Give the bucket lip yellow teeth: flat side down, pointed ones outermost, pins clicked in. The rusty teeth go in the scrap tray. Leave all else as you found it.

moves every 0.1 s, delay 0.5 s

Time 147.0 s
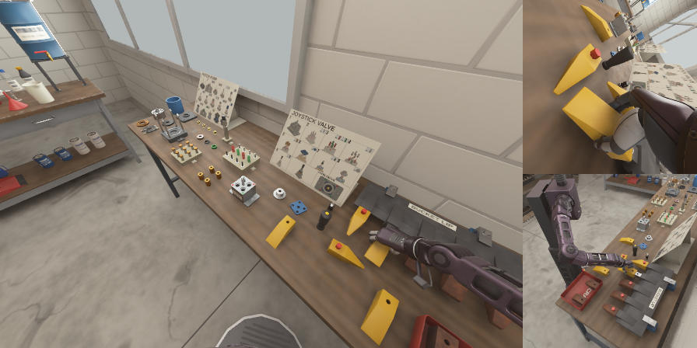C546 R602651310524594523431500573038t513512605i520563605m506563605r492536547l482535543e613576227

Rt505544481m498477489
hold
R502495504
R507496509500500500500
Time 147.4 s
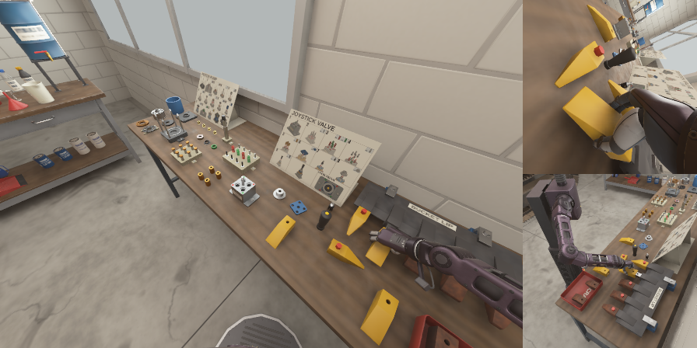C546 R603651311525593527429499570038t513512605i520563605m506562605r492536547l482535543e613576227

R511496511
R510496511
R509495509
R506498506t502535489i498483496m498482493
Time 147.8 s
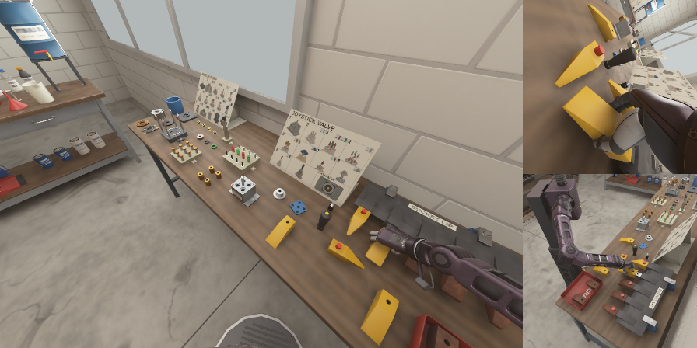C546 R603651311526593527428500570038t514512605i520563605m506562605r492536547l482535543e613577228

Rt500512498i499494499m499493498
R500498500t500499500i500501500m500501500
Rt500497500i500503500m500503500
Rt499496499i500505500m500505500
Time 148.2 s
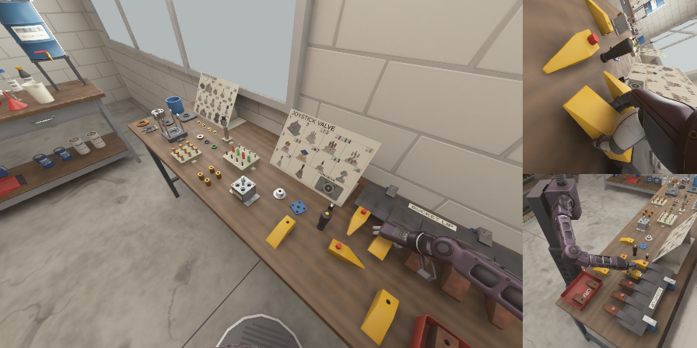C546 R608651316525593527428500570038t515512605i520563605m506562605r492536547l482535543e612578230

Rt498488499i499514500m500514500r500500501l500498502
Rt498492500i499509500m500510500r500498505l500499502
Rt498497500m499505500r500499504l500499504
Rt499502500i500499499
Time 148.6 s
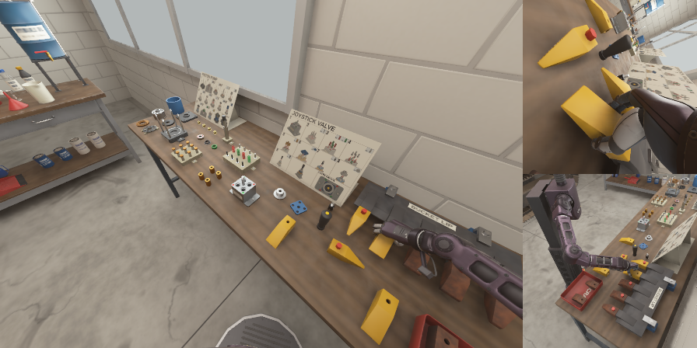C546 R609651318526593527428499570042t516510605i521564606m506564605r492536547l482535543e612580232

Rt499503500i500499500r500500502
R499501499m500499500l500500501
Rr500500502l500500501
Rt500501500r500499503l501499503
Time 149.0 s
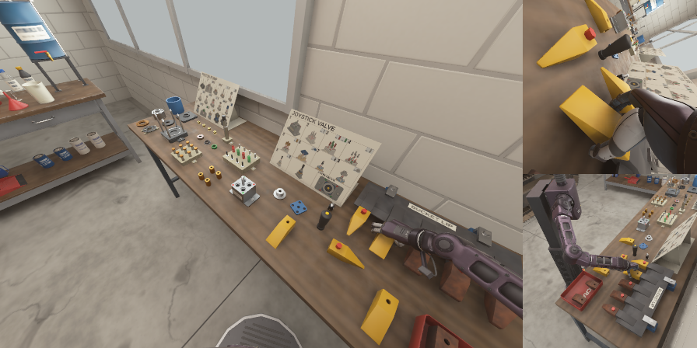C546 R609651317526593527429499570063t514500604i520576606m506576606r492534550l482534545e612579232

hold
hold
R499490500
R499481501e504488497
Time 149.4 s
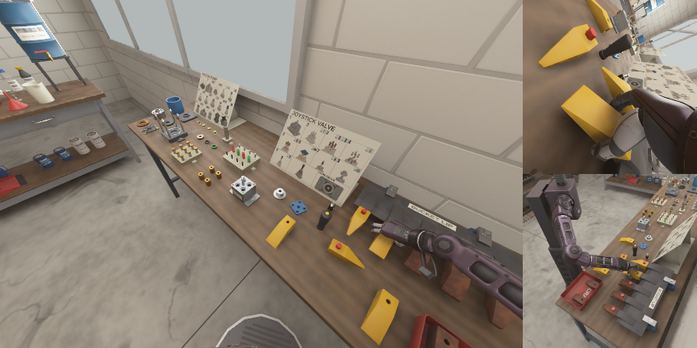C546 R609651317526593527429500570059t513503604i520575606m505575606r492534553l481534548e612580232

R501473502e505484497
R502469503
R502473503
R502480504
R501489502
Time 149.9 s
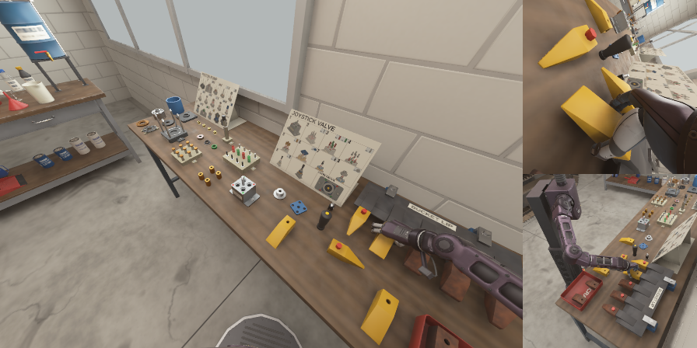C546 R609649317526593527429500570058t513504604i520575606m505575606r492533556l482533550e613577231

hold
hold
hold
hold
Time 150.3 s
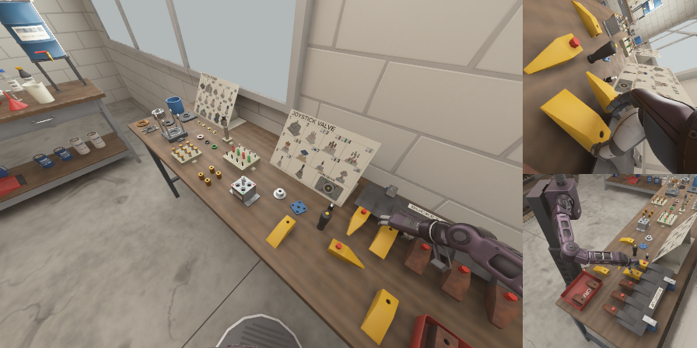C546 R611637319526593527429500570058t513504604i520575606m505575606r492533556l482533550e614572230

hold
R498499501
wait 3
Ri500501500m500499499
R499500500t500497500i498505500m499490497
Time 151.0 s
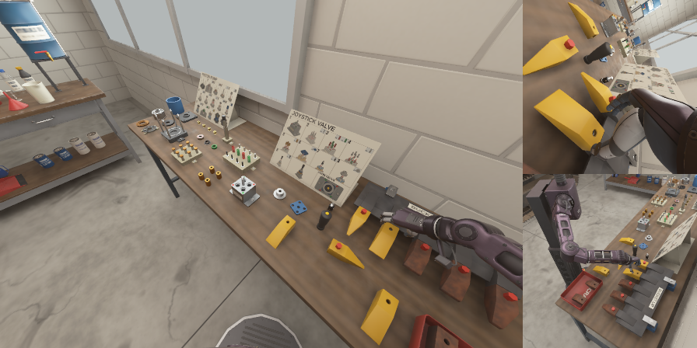C546 R611636319526593527429500570058t513504604i520575606m505575606r492533556l482533550e614572230

Rt500492500i496510499m499471483
Rt500488499i494512498m500466469
R499499500t500489499i495509498m500476466
Rm501491478
hold
Rm500499495
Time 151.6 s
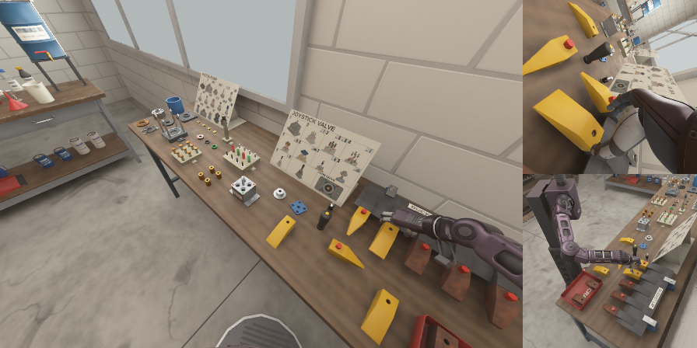C546 R611636319526593527429500570058t513502604i519578606m505567603r492533556l482533550e614572231

Rm500500496
hold
R500499499t500504501i500493502
R507499494t500512501i500482502
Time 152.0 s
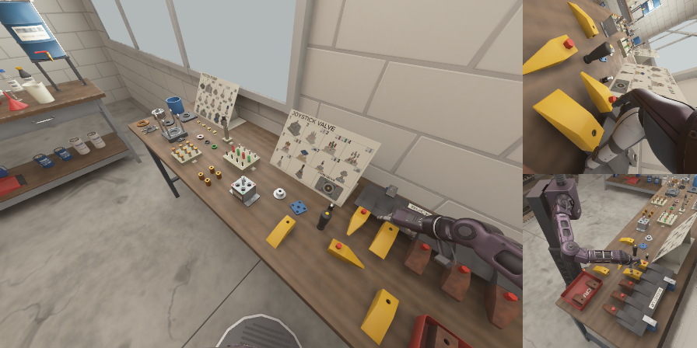C546 R611636319526593527429500570061t512490603i513589604m505537567r492533556l482533550e614572231

R516499488499500501500t500513501
R526499481499499501500t500512500i500489500
R534499476499499501500t500512500i500490500
R535499476t500513500i500489500
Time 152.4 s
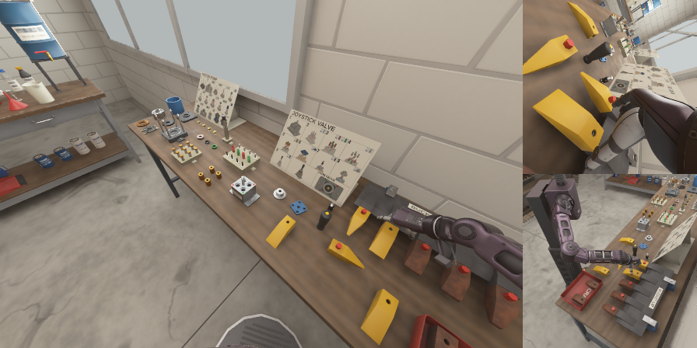C546 R611636319526593527429500570061t512490603i513589604m505537562r492533556l482533550e614572231

R530501480499500500500t500512500i500493500
R520508487t500509500i500495500
R510515493499500500500t501507499i501489498m500500499r500501499l500500499
R503516497t500501500i500496500m501500500r500501500l500500499
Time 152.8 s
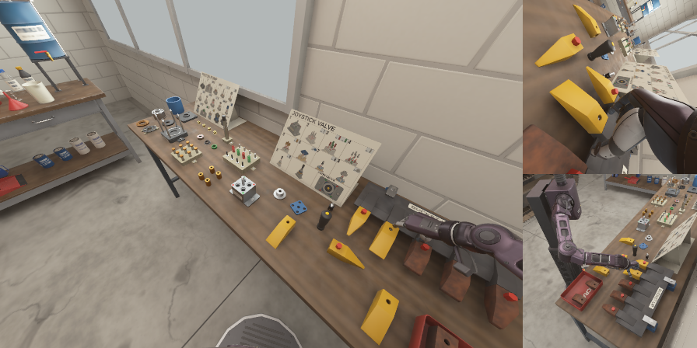C546 R620635313525593526428499569036t513505605i513570606m505537562r492533556l482533550e615571227

R500513499t500503500i500496500m500500501l500501500
R498507500t499503500i499497500m500500501l500500501
R498503500t500504500i500495500
Rt500505500i500496500
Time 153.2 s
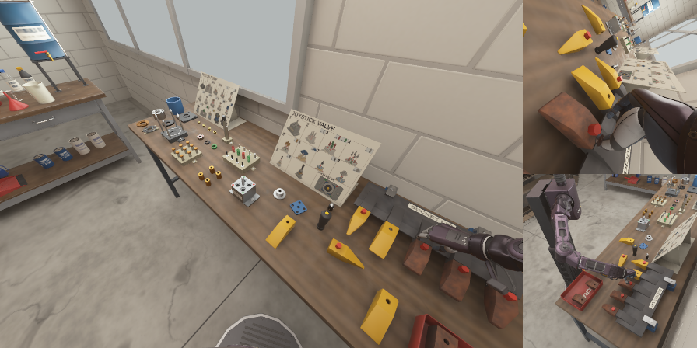C546 R632639305524594525428500569016t513519604i513558605m505537562r492534555l482533550e615572225

Ri500495500
Rt500504500i501494500
Rt500506499i501493498l500500499
Rt503524490i505476488m500500498r500500498l500500498
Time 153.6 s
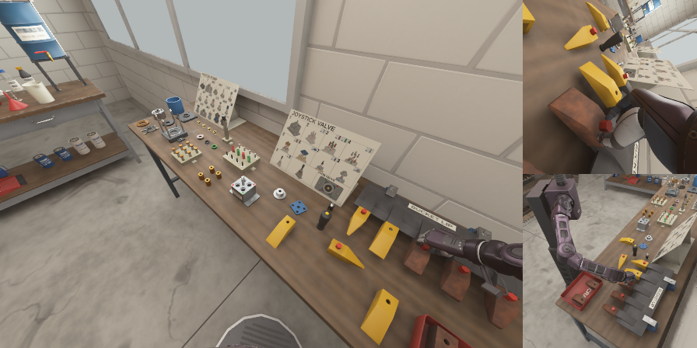C546 R632643305524594525428500569011t512522604i513554605m505537563r492534555l482533550e614574225

Rt506539477i509463474m500500497
Rt507543470i510459467r500500497l501500498
Rt507543470i511459467m500500497l501501498
Rt507542471r499500498
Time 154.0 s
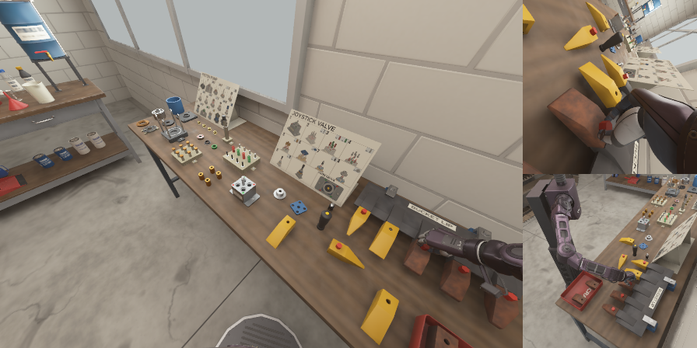C546 R632643305524594525428500569006t513525605i513551606m505537563r492534556l482533551e615574226

Rt507540473m500500497r499500498l500500498
Rr500500498l500500498
hold
Ri511456466m500500498r500500498l500500498
hold
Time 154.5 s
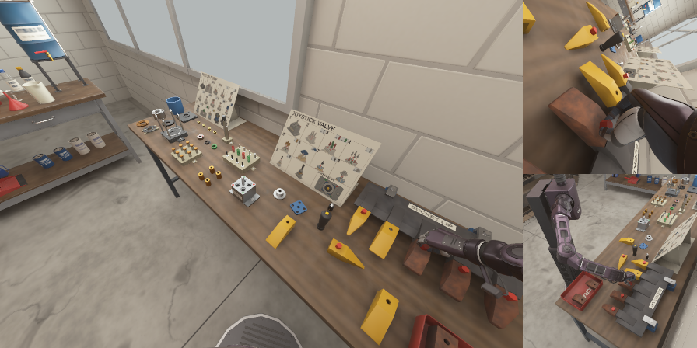C546 R632643305524594525428500569002t513530603i513552605m505537559r492534552l483533547e614574226

hold
Rm500500498r500501498l500501499
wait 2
R498494501
R498489501
R498484501t506539473m500501499r500501499l500501499
R497481500
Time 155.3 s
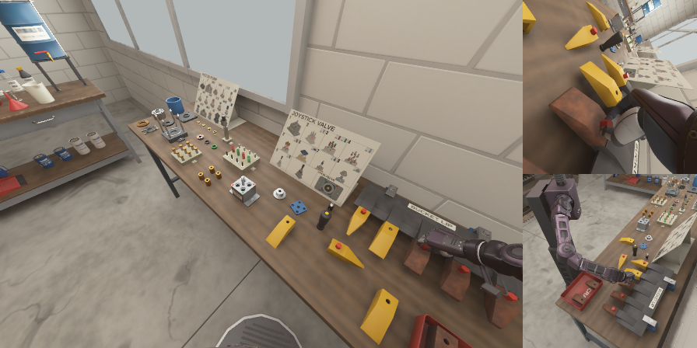C546 R632643305524594525428500569002t513530603i513552605m506537554r492535548l482534543e614574226

R497485499
R497486499
hold
Rt506536475i511454464
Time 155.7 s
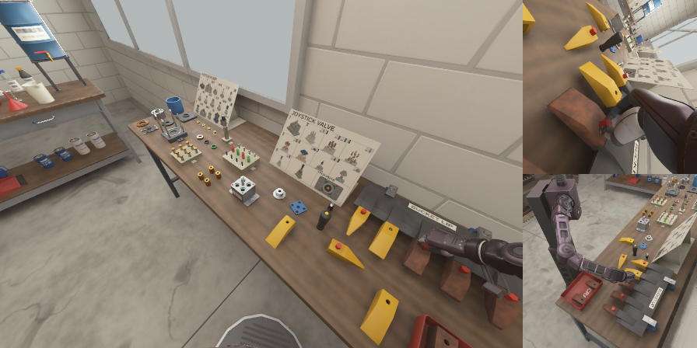C546 R631642305523594524428500569002t514530603i513552605m506537553r492535547l482534543e614573225

R500499499t506533479i510455469
R499489500t504526486i508460477
R496478502t503518492i506466484m500500499
R488479509t502512496i505472490
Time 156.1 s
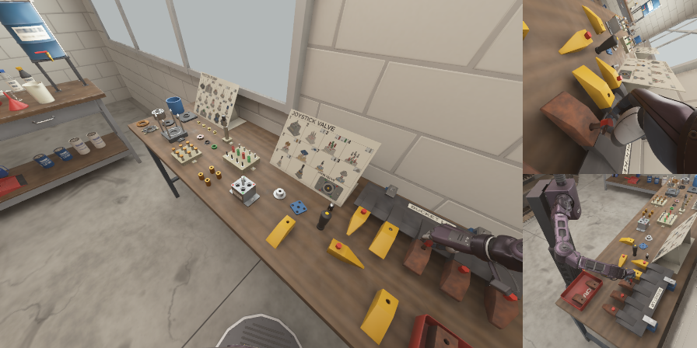C546 R632636305524594525428500569001t513532602i513554605m506538553r492536547l482535542e615571224

R480491519t502512496i504477492
R470500528t502515495i503483493m500500501e499506519
R465503533t502514495i502486494e498506524
R468502529t502511497i502489496e497508521
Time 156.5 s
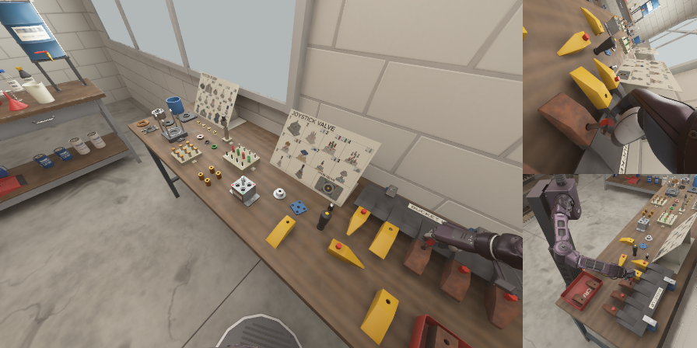C546 R632633305524594525428500569002t512532603i513554605m506538553r492536547l482535542e615569223

R476501521t502506499i501493498e497507516
R486500510t502505499i501495499m500500502r500500502l501499501
R495499503t501506499m500499503l501499502
Rr500499503l501499503
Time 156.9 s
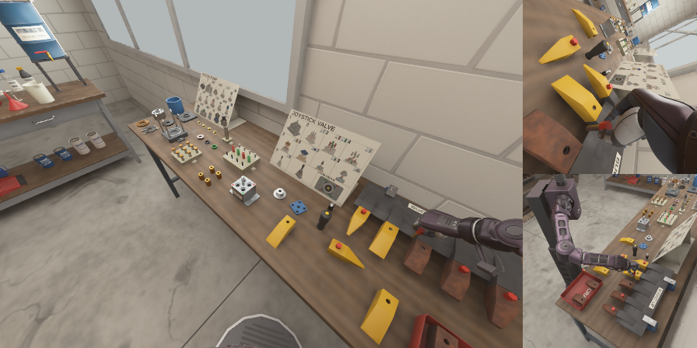C546 R620630316524594525428500569005t512526604i513550605m506538552r492536547l482535542e615570229

R499499499500499500500m500500502
hold
Rm500500501
R499500499
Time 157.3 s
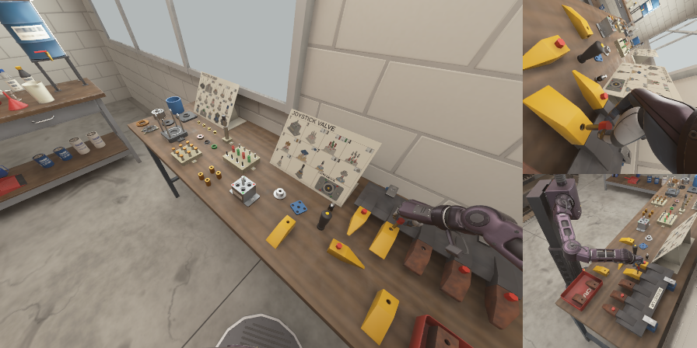C546 R614630322524594525428500569007t513525605i513550606m506538554r492536548l482535543e614571233

R498504499501500498500
R497507498502500497500
R497507498
R498504499
R498502501
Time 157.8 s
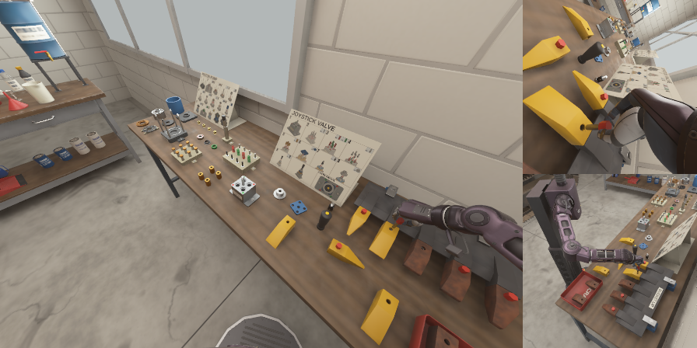C546 R614630322523594525427500569006t513525605i513551606m506537556r492535550l482534545e614571234

R498501502
R497501500
R497502498
R499504498
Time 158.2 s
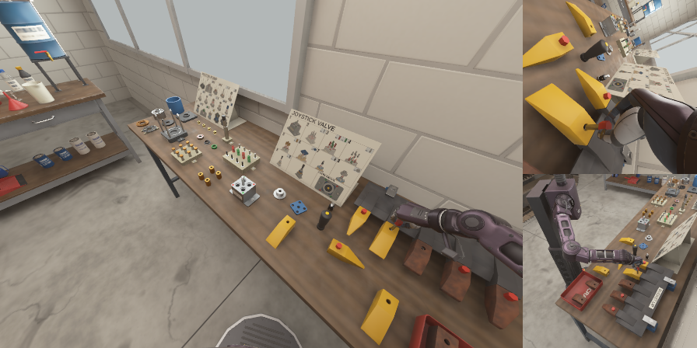C546 R614633322526593526427501569006t513525605i513551606m506537556r492535550l482534545e614572233

R500505500
hold
R499500500500500499500
hold
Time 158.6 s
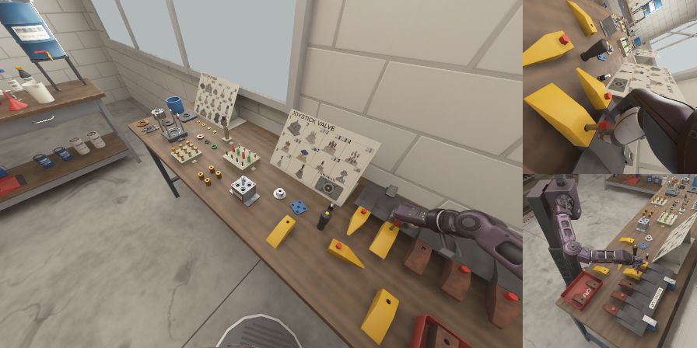C546 R613634322526593526427501569006t513525605i513551606m506537556r492535550l482534545e614573233

hold
hold
hold
R499502500
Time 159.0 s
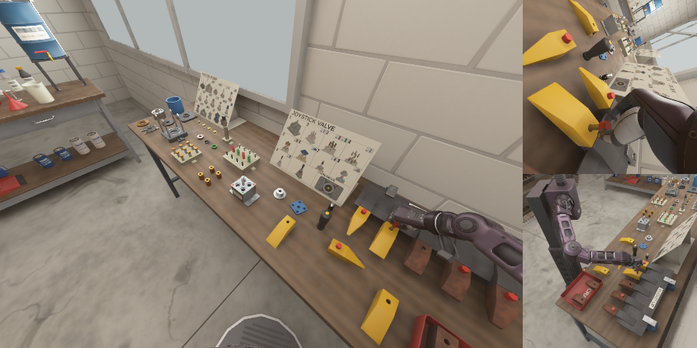C546 R614636322526593526427501569006t513525605i513551606m506537556r492535550l482534545e614573234

R499504500t500504499i500496499
Rt500501500i500499500
Rt500499500i500501500
Rt500497500i500503500
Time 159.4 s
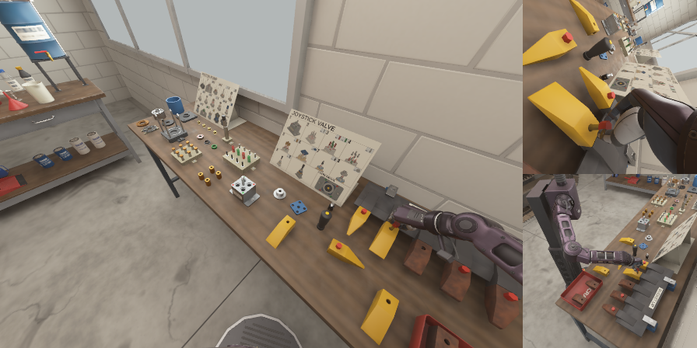C546 R614636322526593526427501569006t513525605i513551606m506537556r492535550l482534545e614573234

Rt501495500i500505500
Rt500493499i499509499m500500502r500500502l500500501
Rt500497499i500506499m500499503r500498503l500499502
Rm500499503l500499503
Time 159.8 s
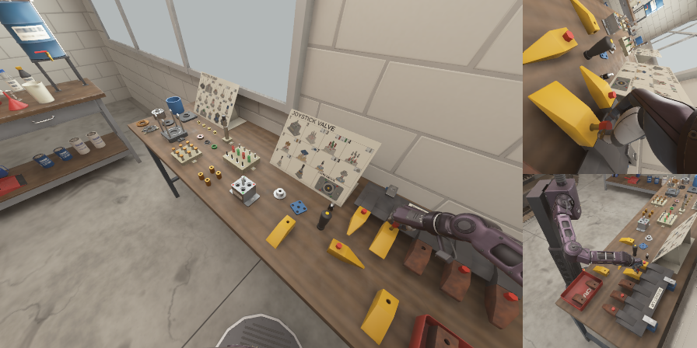C546 R614637322526593526427501569007t513525605i513551606m506537556r492535550l482534545e614574234

R498498500t500501500m499500504r500499502l500499502
R498492500r500500502
R499487499i500499500l500500502
R503488497500500501500
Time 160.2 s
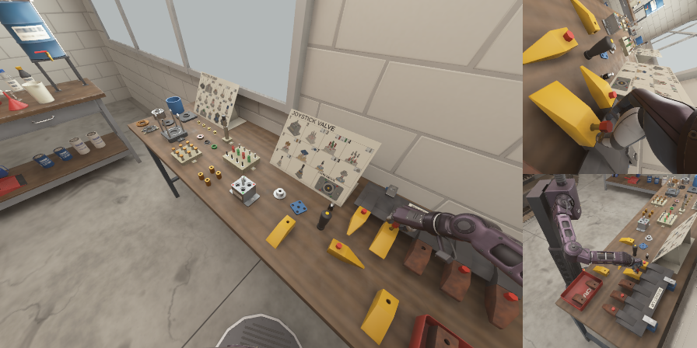C546 R614637322526593526427501569016t513519605i513558606m506537558r492535551l482534546e614574234

R506492494r500501501
R508496492499500502500
R509498492499500502500
R506501495499500501500
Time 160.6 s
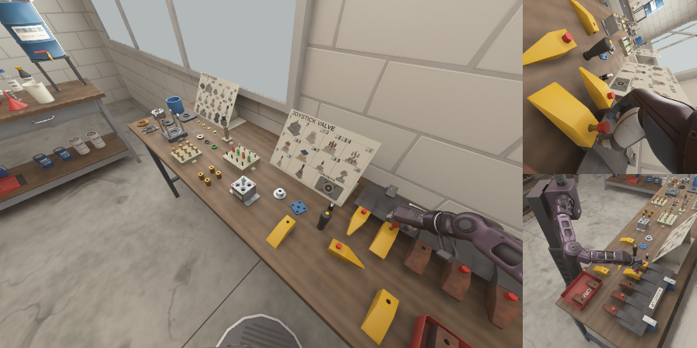C546 R614634322526593526427501569016t513519604i513560605m505536562r492533554l482533549e614573233

R501503498
R499507500
R499511500
R499513499
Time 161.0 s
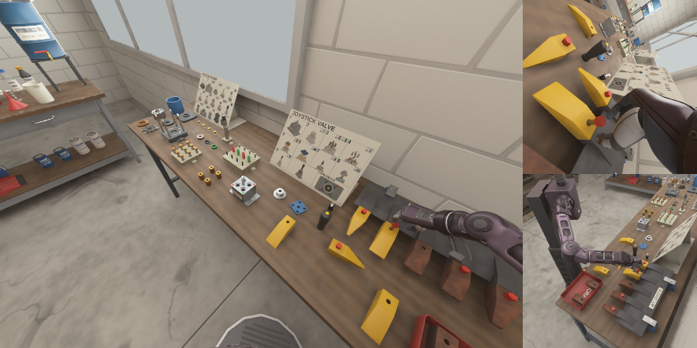C546 R617632319524594525427500569016t513519604i513559605m505536562r492534555l482533550e615572231

R500512499
R501511499i500501501
R501512500
R499513501
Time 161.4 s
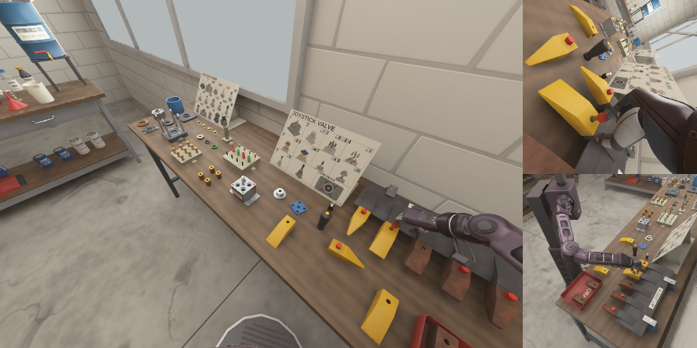C546 R618635319524594525427500569016t513520604i513559605m505536562r492534555l482533550e615573232

R498514500
R499511499
R499509498
R500509498
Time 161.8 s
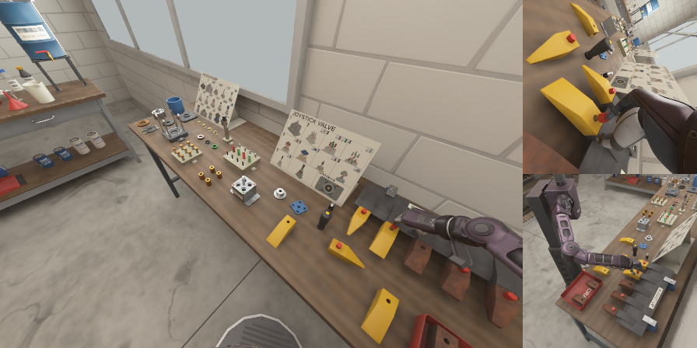C546 R619636319523594527427499569016t513519604i512559605m505536562r492534555l482533550e615574232

R501510499i501499501
R501510500
R500510501
R500511501i502499500
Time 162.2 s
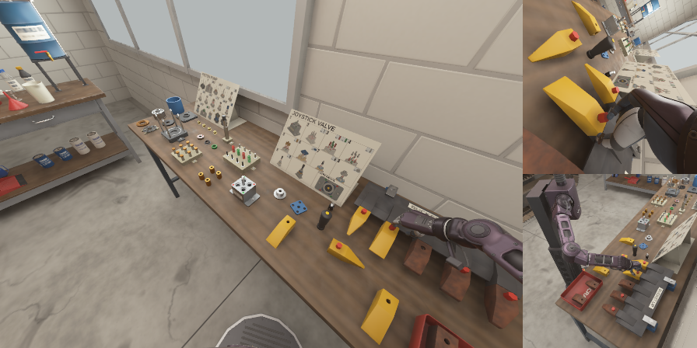C546 R618638319523594526427499569016t513519604i512560605m505536562r492534555l482533550e614575232

R500510500i502499500
R499500500
R500489499
R501479498
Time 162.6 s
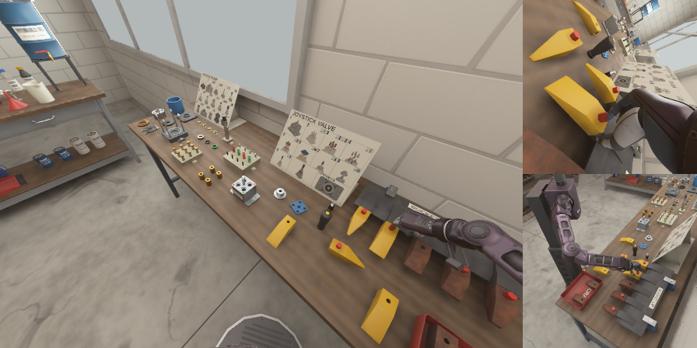C545 R619639319523594527427498569016t513519604i512560606m505536562r492534555l482533550e614575233

R502475496i499500499
R501484496
hold
hold
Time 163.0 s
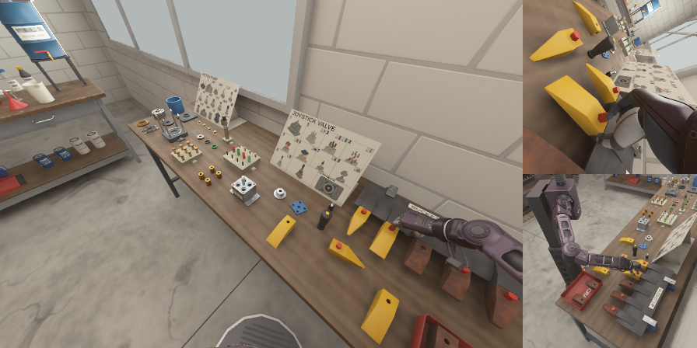C546 R618638318523594526427499569016t513519604i513559606m505536562r492534555l482533550e614575232

hold
hold
Rt499497501i500505502m500500504
Rt499488501i501514502m500501517
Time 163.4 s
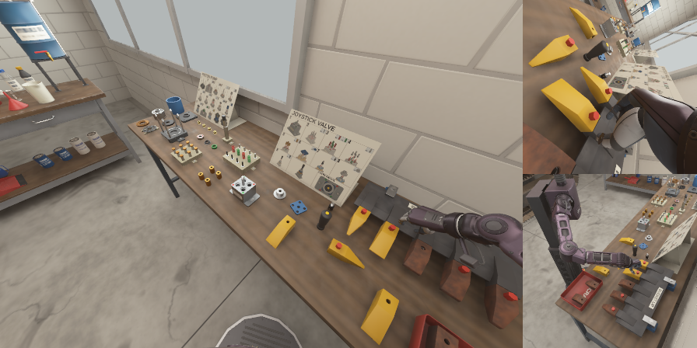C546 R619631317524594525427500569016t513519604i513559605m505537562r492534555l482533550e615571230

Rt500478501i504522501m499519535
R499499500t500475499i504522498m498546537
Rt500482497i506515497m501546523
Rm502534506
hold
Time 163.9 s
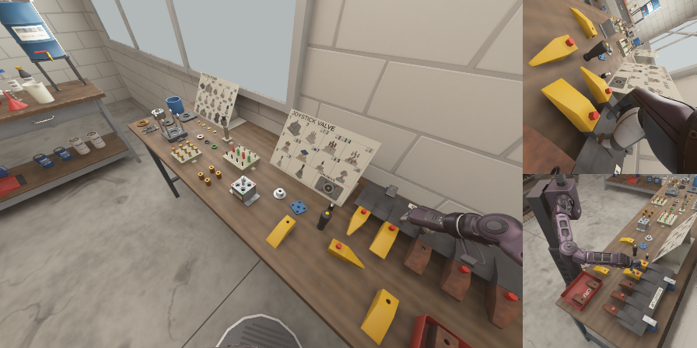C546 R619631317524594525427500569020t513517605i513563606m505536565r492534555l482533550e615571230

hold
Ri500503499
hold
R502501494t500510501i500489500m500488500
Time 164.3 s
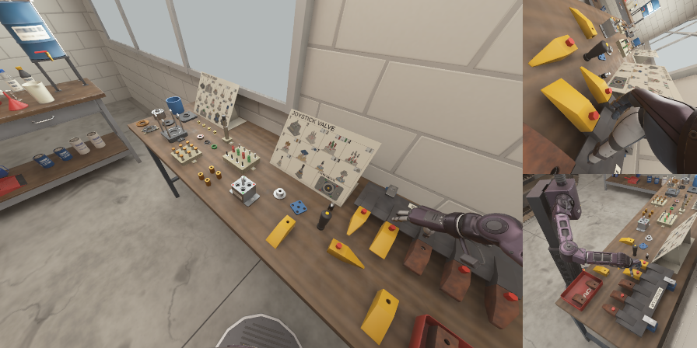C546 R619631317524594525427500569075t512493604i518586605m504575606r492534555l482533550e615571230

R507504484i500488501
R513508472i500490500m500489500
R518512463t500506501
R516519467t500507501
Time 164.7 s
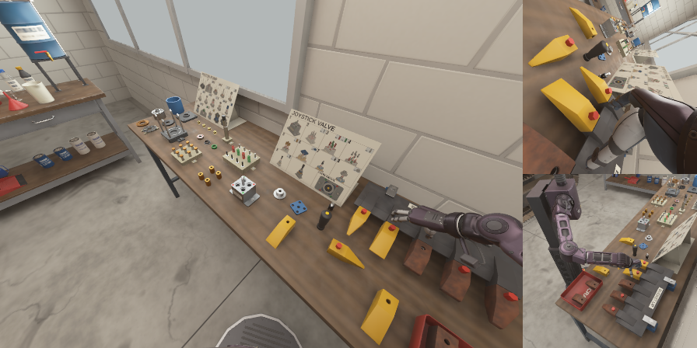C546 R619631317524594525427500569081t512490603i520587605m505589605r492534555l482533550e615571230

R510528479t501519500i500493500m500492499r500500498l500500498
R504531491t500503500i500496500m500495500r499500500l501500500
R500526498t500501499i500496500m500495500e498510508
R499516500t500502500i500495500m500495501r500500501l500500501e499507508
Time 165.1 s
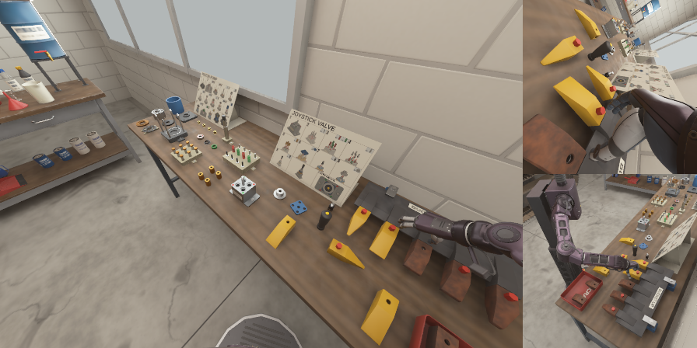C546 R623633310524594525427500569065t512499604i520576606m505577605r492534555l482533550e615569225

R499506500t500503500m500495500
Rt500504500i500495500m500498500
Rt500504500i500501500m500500499
Rt500504500
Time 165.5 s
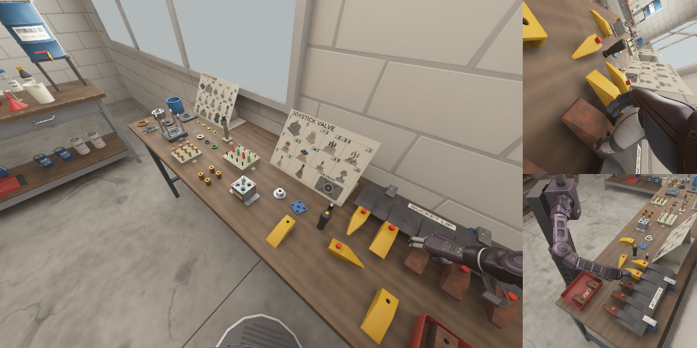C546 R628644301523594525427500569046t513512605i520571606m505570605r492534554l482533549e615571221

Rt501515497i499491499m500491498r500500499l500500499
Rt503530491i499481496m500483495r500500497l500500498
Rt505540483i498475494m499476492l501500498
Rr500500498l501500498
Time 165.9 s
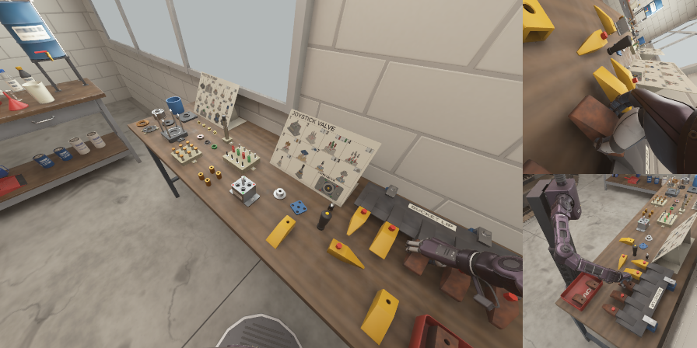C546 R628648300524594525427500569042t512513605i520567606m505567605r492534555l482533550e615573223

Rt504541482i498475493m499477492r500500498l501500498
Rr500500498
Rr500500498l500500498
hold
Rr500500498l500500498
hold
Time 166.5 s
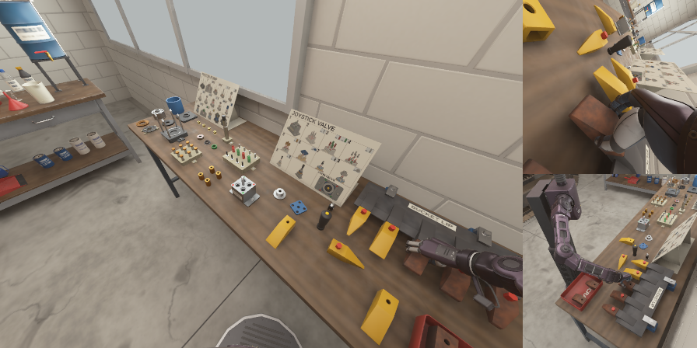C546 R628648300524594525427500569038t513516605i519566605m505566605r492534552l483533548e615573223

hold
R497499497r500501499l500501499
R494499494
R489498490
R484498484t507542481r499501499l500501499
R478497479
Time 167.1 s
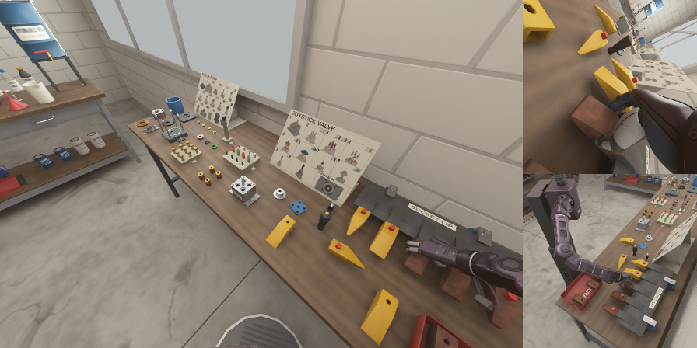C546 R628648300524594525427500569038t512516605i520566605m505566605r492534549l482533544e615573223

R476495477
R481487481
R488477489
R493462496
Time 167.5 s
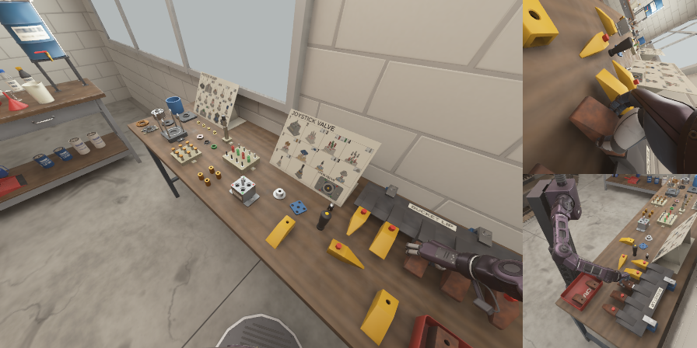C546 R625648298524594525428500569038t511515605i520565605m505565605r492535548l482534544e614571220

R495454501500498500500
R491460508500493500500
R485471515500489500500t501543481m499479493r500501499
R481485520500486500500
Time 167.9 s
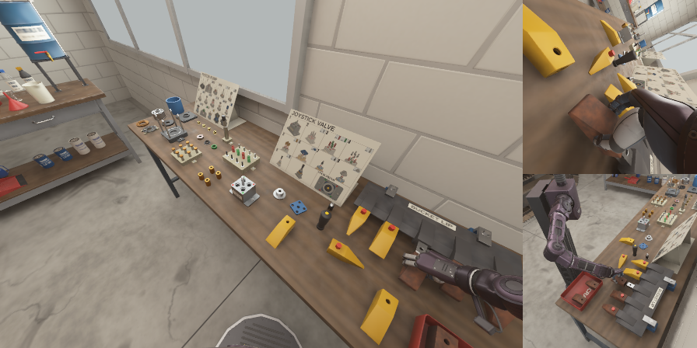C546 R618646290524594525427500569038t515515605i520565605m505564605r491535547l482535543e615565214

R481495521500484500500
R483499518500486501500
R487500512500490500500
R492498506501495500500
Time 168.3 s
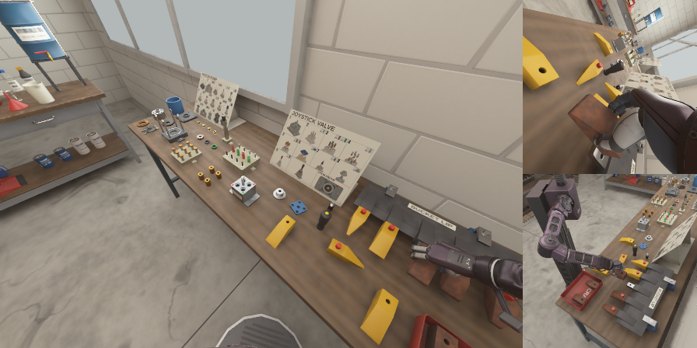C546 R615631292522594526423500564038t515515605i520565605m505564605r491535547l482535543e615556210

hold
hold
hold
R498497499
